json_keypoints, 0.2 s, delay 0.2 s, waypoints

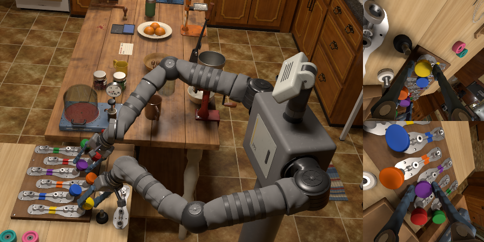R 735 -280 20, 56 -12 -82, 72 -42 55, 46. L 723 -77 20, 56 -12 -82, 81 30 51, 53. Camera 712 994 1346, -22 -73 -65, -97 21 9
{"right": {"points": [667.8, -266.1, 118.0, 711.1, -266.4, 1.3, 758.7, -294.1, 37.8]}, "left": {"points": [655.4, -62.4, 118.8, 752.2, -65.8, 39.1, 693.1, -87.6, 1.8]}}

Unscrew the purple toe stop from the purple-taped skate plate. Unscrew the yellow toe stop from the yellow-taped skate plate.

{"right": {"points": [665.5, -265.3, 121.0, 728.1, -243.2, 14.0, 738.5, -316.5, 32.1]}, "left": {"points": [655.5, -62.5, 118.9, 747.1, -97.6, 40.2, 698.2, -56.1, 0.8]}}
